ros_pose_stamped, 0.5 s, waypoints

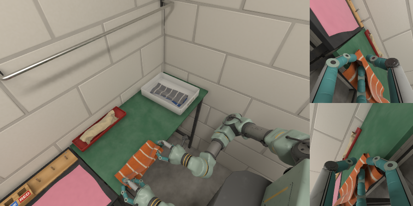R 534 -128 858, 97 1 -23, -23 0 -97, 27, tips 0 -21 147, 19 11 146, -19 11 147. L 536 106 856, 97 1 -23, 23 0 97, 27, tips 0 21 146, 18 -11 147, -19 -11 147. Base. Camera 260 215 1625, 45 -53 -72, -78 -62 -3
right_pose: {position: {x: 0.5339, y: -0.1281, z: 0.8584}, orientation: {x: -0.555, y: 0.553, z: -0.437, w: 0.442}}
right_gripper: {position: 0.0268}
right_thumb: {thumb_x: 0.0000, thumb_y: -0.0209, thumb_z: 0.1466}
right_index: {index_x: 0.0187, index_y: 0.0109, index_z: 0.1462}
right_middle: {middle_x: -0.0187, middle_y: 0.0109, middle_z: 0.1469}
left_pose: {position: {x: 0.5358, y: 0.1064, z: 0.8564}, orientation: {x: 0.552, y: 0.557, z: 0.442, w: 0.435}}
left_gripper: {position: 0.0266}
left_thumb: {thumb_x: 0.0000, thumb_y: 0.0208, thumb_z: 0.1462}
left_index: {index_x: 0.0184, index_y: -0.0108, index_z: 0.1469}
left_middle: {middle_x: -0.0187, middle_y: -0.0110, middle_z: 0.1470}
base: {forward: 0.0000, left: 0.0000, turn_left: 0.000}

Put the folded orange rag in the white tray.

right_pose: {position: {x: 0.5293, y: -0.1758, z: 0.8557}, orientation: {x: -0.549, y: 0.543, z: -0.449, w: 0.450}}
right_index: {index_x: 0.0187, index_y: 0.0111, index_z: 0.1462}
right_middle: {middle_x: -0.0185, middle_y: 0.0109, middle_z: 0.1468}
left_pose: {position: {x: 0.5314, y: 0.1634, z: 0.8545}, orientation: {x: 0.547, y: 0.549, z: 0.447, w: 0.447}}
left_gripper: {position: 0.0269}
left_thumb: {thumb_x: 0.0000, thumb_y: 0.0209, thumb_z: 0.1462}
left_index: {index_x: 0.0183, index_y: -0.0108, index_z: 0.1469}
left_middle: {middle_x: -0.0184, middle_y: -0.0113, middle_z: 0.1468}
